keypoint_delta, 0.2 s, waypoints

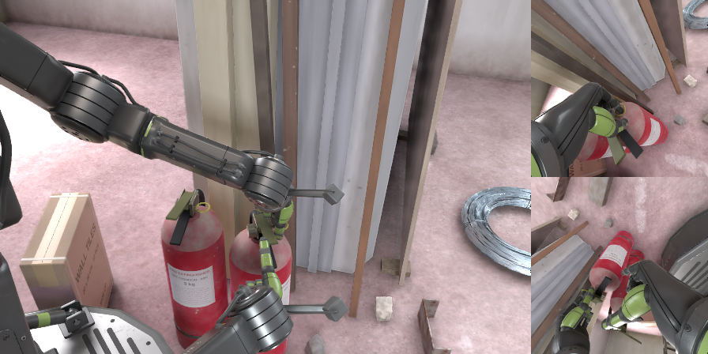R 4 632 561, -6 8 100, 2 100 -8, 69, tips 15 -10 123, 15 104 124, 6 43 74, -10 40 66, -22 39 59. L 34 646 678, -1 100 1, -12 1 -99, 3, tips 15 -34 124, 16 -60 125, 6 -44 74, -10 -40 66, -21 -39 59. Camera 1060, 1 61 79, 100 -1 0

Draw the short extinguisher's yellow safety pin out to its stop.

R500500500500495500500504499t500500500i500500500m500500500r500500500l501500499 L500503501500501495501501503t500501499i500499500m500500500r500500499l500500500
